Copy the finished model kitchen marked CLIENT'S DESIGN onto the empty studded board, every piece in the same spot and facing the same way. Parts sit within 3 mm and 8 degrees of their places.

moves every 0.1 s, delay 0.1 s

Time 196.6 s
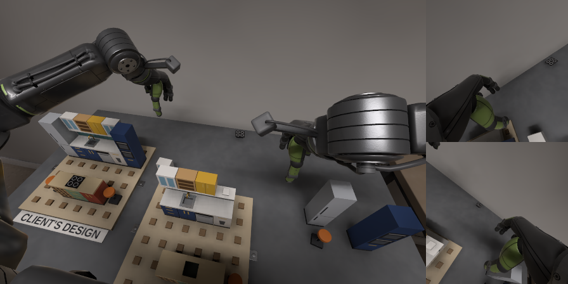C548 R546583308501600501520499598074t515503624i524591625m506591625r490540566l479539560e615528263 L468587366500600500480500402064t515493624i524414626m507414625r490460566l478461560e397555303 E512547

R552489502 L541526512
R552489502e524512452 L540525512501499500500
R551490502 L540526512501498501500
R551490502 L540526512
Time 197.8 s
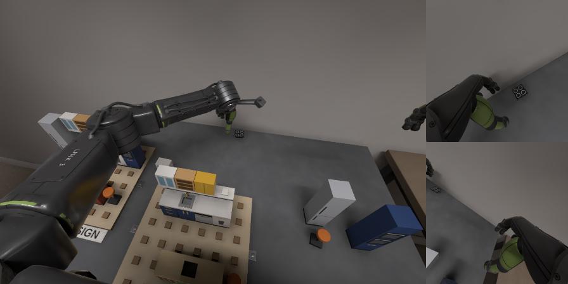C548 R613571312500600500521500598074t515503624i524591625m506591625r490540566l479539560e633545218 L522623382500600499485499401064t515493624i524414626m507414625r490460566l478461560e450571320 E512547

R507497499501501500500 L523515508
L513508504
L504502501
hold
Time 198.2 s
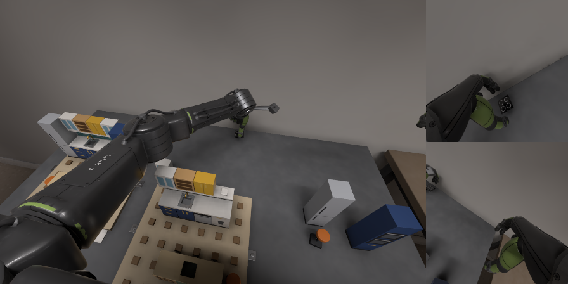C548 R618570312500600501522500598074t515503624i524591625m506591625r490540566l479539560e632545217 L534631385499600499486499401064t515493624i524414626m507414625r490460566l478461560e466574316 E512547

hold
hold
hold
hold
R497499499 L498499499
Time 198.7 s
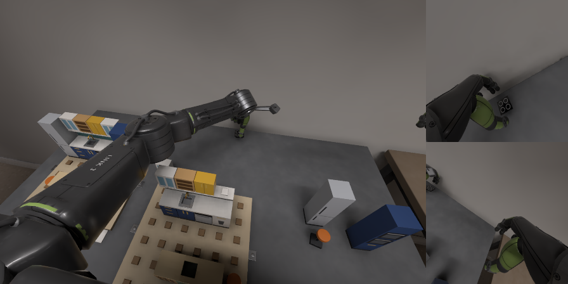C548 R618570312500600501522499598074t515503624i524591625m506591625r490540566l479539560e633545217 L534631385500600500486500401064t515493624i524414626m507414625r490460566l478461560e466574316 E512547

hold
R498498500
L498498499
hold
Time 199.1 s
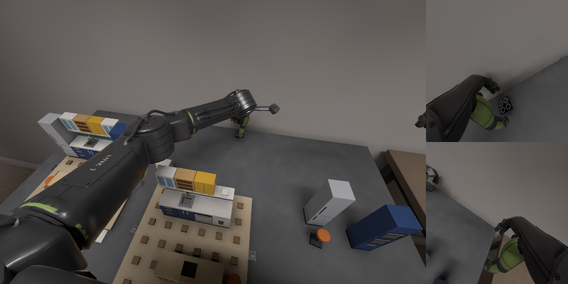C548 R618570312500600501522499598074t515503624i524591625m506591625r490540566l479539560e633545217 L534631385500600500486500401064t515493624i524414626m507414625r490460566l478461560e466574316 E512547

L498499499t500495500i500504500m500505500
L498505500
L497511500500501499500t500495500i500504500m500505500
L497513499i500501500m500501500
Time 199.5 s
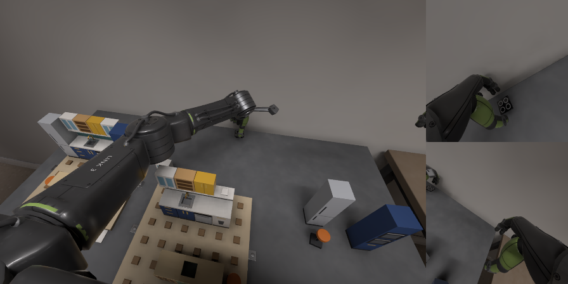C548 R618570312500600501522499598074t515503624i524591625m506591625r490540566l479539560e633545217 L533633386500600500485500401056t515489624i524417626m507418625r490460566l478461560e466574316 E512547

L497512499t500492499i500504499m500504499r500500498l501500499
L499509499t500497500i500502500m500502500r500500499l501500500
L499505499t500492499i500505499m500505499r500500498l500500498
Lt500503500i500499500m500499500r500500501l500500501
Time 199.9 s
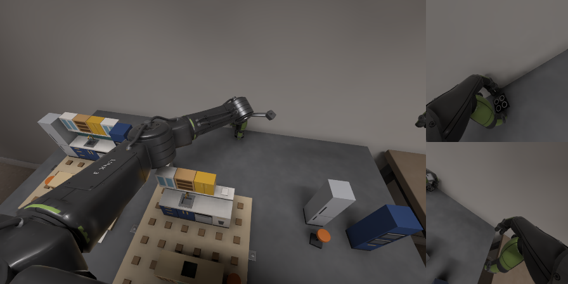C548 R618570312500600501522499598074t515503624i524591625m506591625r490540566l479539560e633545217 L533638386501600500485500401048t515483624i524420625m507421625r490460565l479461559e467577315 E512547

Lm500498500l500500501
L498499499
L498499499
hold
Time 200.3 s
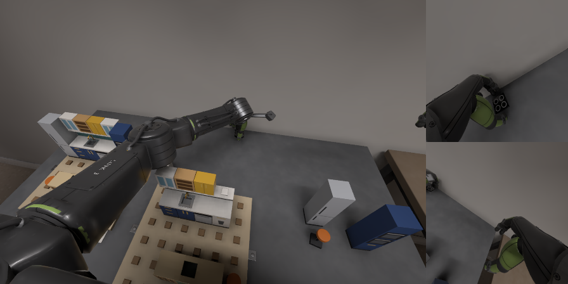C548 R618570312500600501522499598074t515503624i524591625m506591625r490540566l479539560e633545217 L533638386501600500485500401051t515486624i524420625m507420625r490460566l479461560e467577315 E512547

hold
Lt500488500i500512500m500512500
hold
Lt500489500i500511500m500511500
Lt500498500i500499500m500499500r500500499l500500499
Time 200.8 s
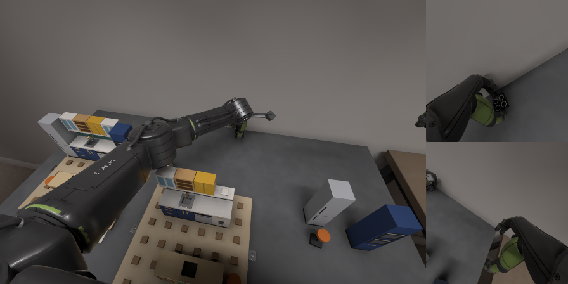C548 R618570312500600501522499598074t515503624i524591625m506591625r490540566l479539560e633545217 L533638386501600500485500401035t515479624i524429625m507429626r490460566l479461560e467577315 E512547

Lt501496499i500499500m500499499r500500497l500500497
Lt501492499i499502500m500502499l501500497
Lt500494499i499504499m500505499r500500497
Li499505499r500500497l501499498
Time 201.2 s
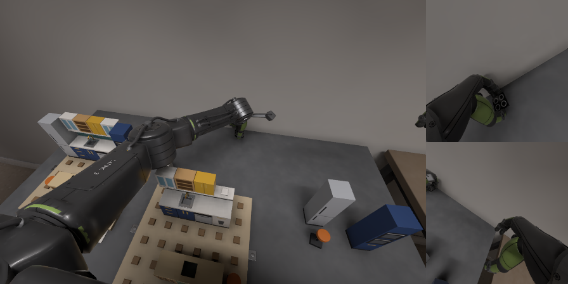C548 R618570312500600501522499598074t515503624i524591625m506591625r490540566l479539560e633545217 L533638386501600500485500401035t515477624i524427626m507427625r490460563l479461557e467577315 E512547

Li500504499l500500498
Lt500494499r500499498l500500498
Lm499503499r500499498l500499498
L498493497
L498483495e493490505
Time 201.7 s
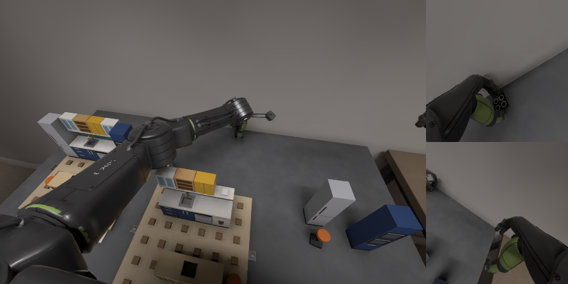C548 R618570312500600501522499598074t515503624i524591625m506591625r490540566l479539560e633545217 L533638386501600500485500401034t515478624i524429625m507429625r490459560l479460554e467577315 E512547

L496474487
L493471473500501500500
L491471464
L490472459
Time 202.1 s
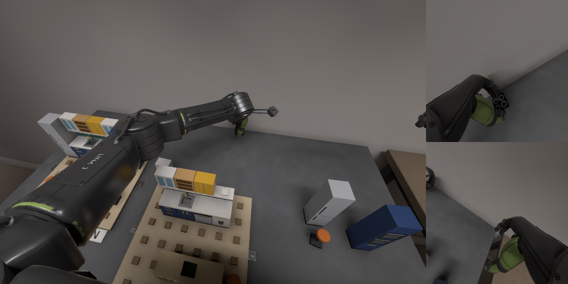C548 R618570312500600501522500598074t515503624i524591625m506591625r490540566l479539560e632545217 L531629380501600500484501401034t515478624i524429625m506429625r490459559l479459554e458573318 E512547

L490473457499501500500
L490474458e478491502
R499499499 L489474457499501501500e481488502
L489475457499501501500
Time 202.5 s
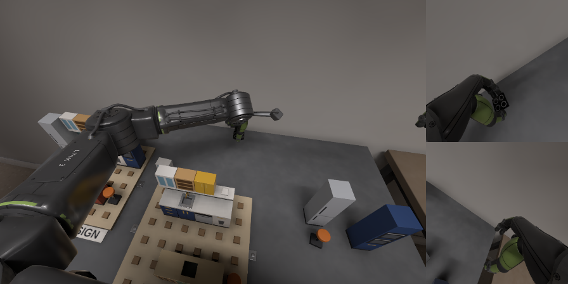C548 R618570312500600501522499598074t515503624i524591625m506591625r490540566l479539560e633545217 L527617362501600501483501401034t515478624i524429625m506429625r490459559l479459554e445570320 E512547

L490475457
L490475456499502500500
L489475456
L489475456e497490501
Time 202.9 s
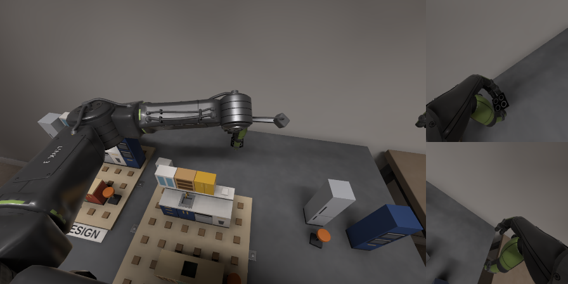C548 R618570312500600501522500598074t515503624i524591625m506591625r490540566l479539560e633545217 L522606343501600501481501402034t515478624i524429625m506429625r490459559l479459554e439567320 E512547

L489474457499501501500e500485502
L490474457e499473504
Re500499499 L490474457499501500500e501461504
L490475458e501452501
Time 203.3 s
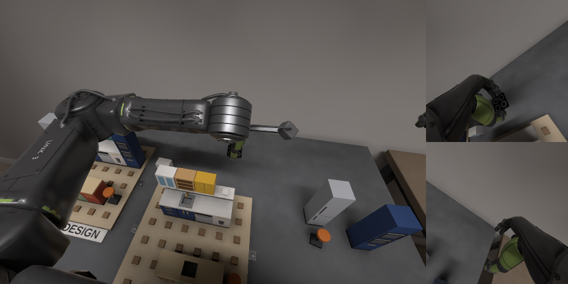C548 R618570312500600501522500598074t515503624i524591625m506591625r490540566l479539560e633545217 L517595325501600501480501402034t515478624i524429625m506429625r490459559l479459554e437559321 E512547

L491478464e504453498
L493483472e504464497
L496489483e502478498
L498495493e502490499
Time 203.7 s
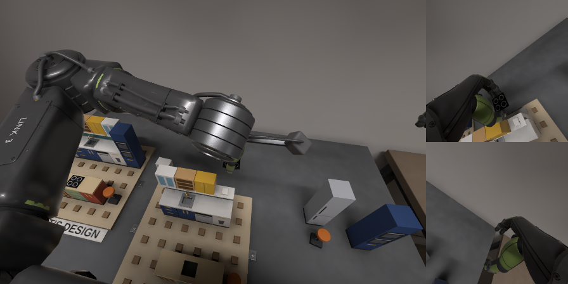C548 R618570312500600501522499598074t515503624i524591625m506591625r490540566l479539560e633545217 L512587310500600501479501402034t515478624i524429625m506429625r490459559l479459554e438541321 E512547

L499498498499501500500
L499499499
hold
B497501500
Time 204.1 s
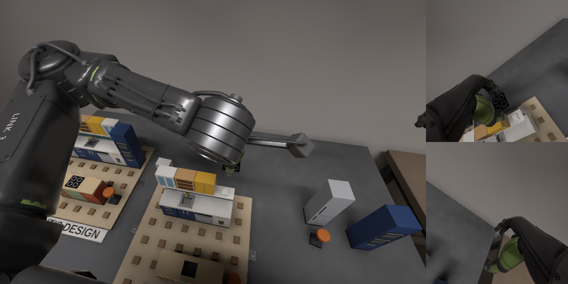C548 R618570312500600501522499598074t515503624i524591625m506591625r490540566l479539560e633545217 L512586308500600500478500402034t515478624i524429625m506429625r490459559l479459554e438539320 E512547

B487503500
B474507501
B461510501
B451513501
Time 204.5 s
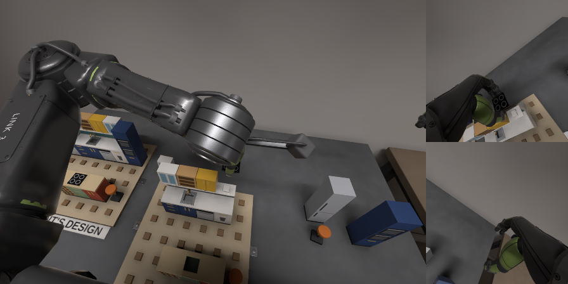C548 R617571311499600500522500598074t515503624i524591625m506591625r490540566l479539560e631545214 L512587307500600499478499402034t515478624i524429625m506429625r490459559l479459554e437538318 E512547

B445515501
B442515501
B444515501
B449513502
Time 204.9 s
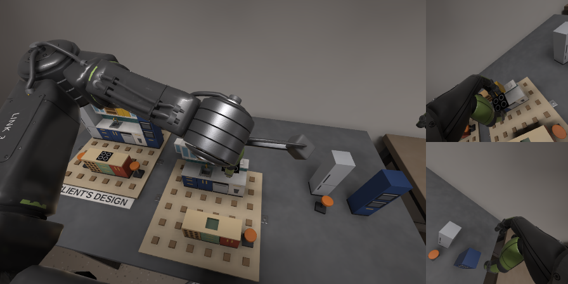C548 R618570312500600501522499598074t515503624i524591625m506591625r490540566l479539560e633545217 L512586308500600501478501402034t515478624i524429625m506429625r490459559l479459554e438539321 E512547

B458511501
B469508501
B482505500
hold
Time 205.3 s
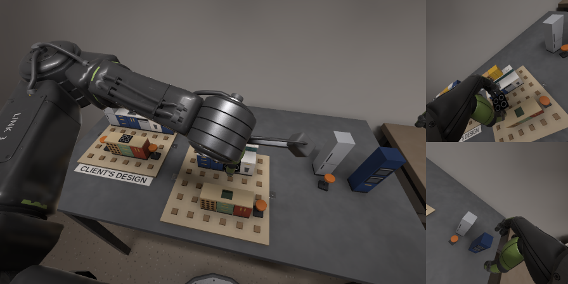C548 R618570313500600501522499598074t515503624i524591625m506591625r490540566l479539560e634545219 L513586309500600501478501402034t515478624i524429625m506429625r490459559l479459554e439539322 E512547

hold
hold
hold
hold
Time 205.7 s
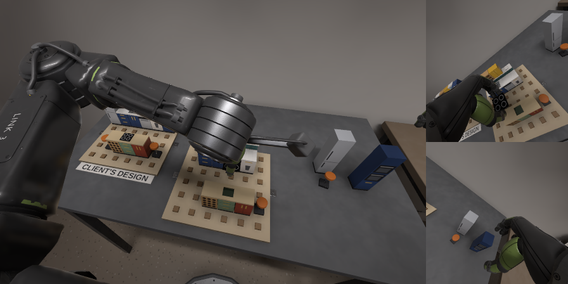C548 R618571312500600500522500598074t515503624i524591625m506591625r490540566l479539560e633545217 L512587308500600500478500402034t515478624i524429625m506429625r490459559l479459554e438539320 E512547

hold
hold
hold
Lt499493499m501503500r500499499
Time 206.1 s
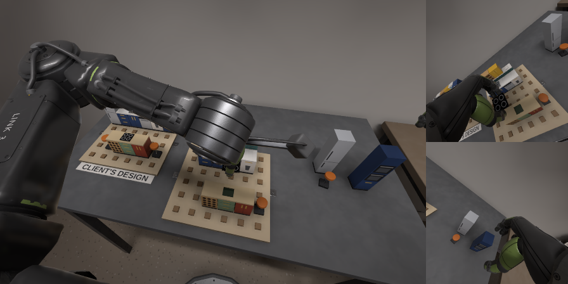C548 R618570312500600501522499598074t515503624i524591625m506591625r490540566l479539560e633545217 L512586308500600500478500402034t515478624i524429625m506429625r490459559l479459554e438539321 E512547

hold
L499496499
L498489498e498485497
L499490498e498480496
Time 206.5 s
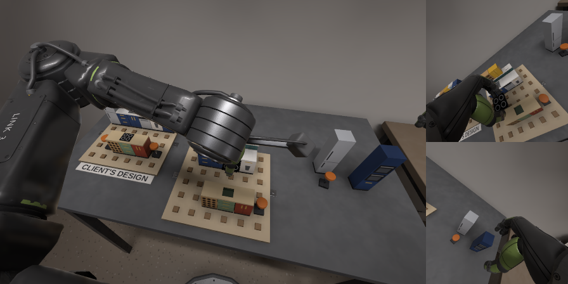C548 R618570312500600500522500598074t515503624i524591625m506591625r490540566l479539560e633545217 L512586308500600500478500402034t514478624i524429625m507428626r490458559l479459554e438539320 E512547

L499504499e500494499
L500521500e502511503
L499536501e504523505
L499545501t502494499m499504499e506528505
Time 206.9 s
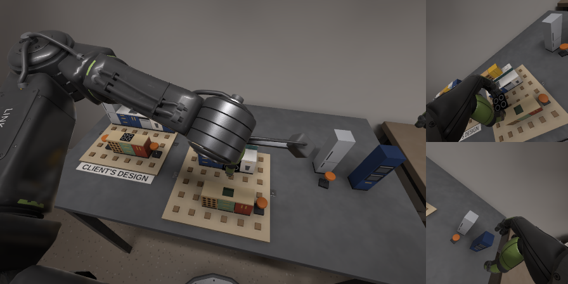C548 R618570312500600501522499598074t515503624i524591625m506591625r490540566l479539560e633545217 L512588308500600500478500402034t514478624i524429625m507428626r490458559l479459554e438536320 E512547

L500547500e505527505
L499543499
L499532499
L499521499
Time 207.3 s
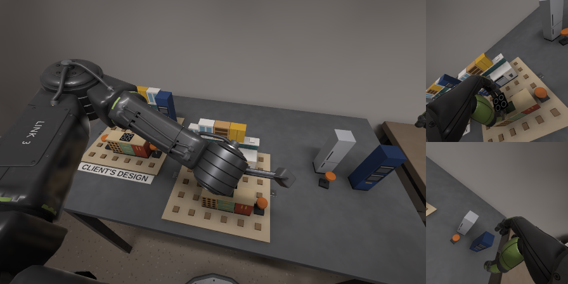C548 R618570312500600501522500598074t515503624i524591625m506591625r490540566l479539560e633545217 L513608308500600499478500402034t515478624i524429625m506429626r490458559l479459554e440548321 E512547

L499509499
hold
hold
hold
L498500499501501502500
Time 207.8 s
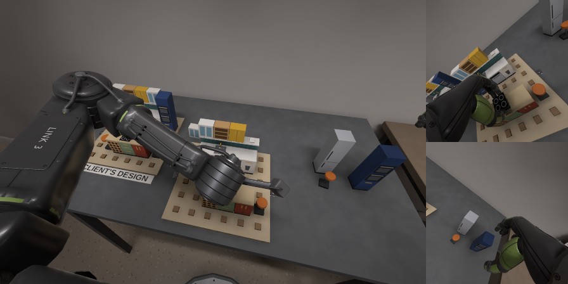C548 R618570312500600501522499598074t515503624i524591625m506591625r490540566l479539560e633545217 L513614308500600500478500402034t515478624i524429625m506429626r490458559l479459554e441552322 E512547

L497502498501503504500
L498504497501503503500
L499504498
L499504499
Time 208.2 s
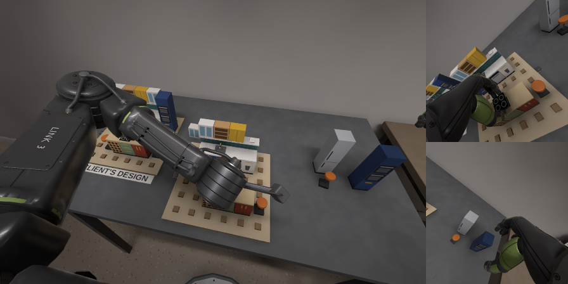C548 R618570312500600501522499598074t515503624i524591625m506591625r490540566l479539560e633545217 L513615308497600501475500403034t515478624i524429625m506429626r490458559l479459554e442552322 E512547

L499504499
L499504499
L499504500
L498504500
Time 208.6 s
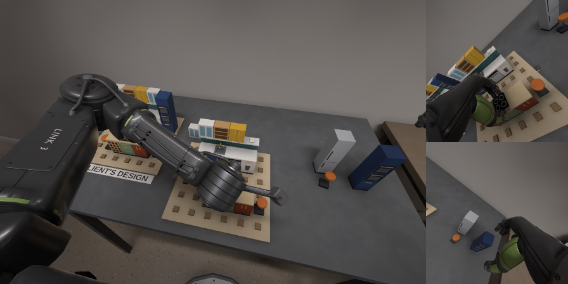C548 R618570312500600501522499598074t515503624i524591625m506591625r490540566l479539560e633545217 L513617308497600501475500403034t515478624i524429625m506429626r490458559l479459554e442553322 E512547

L498503499
L499499499
hold
L499499499
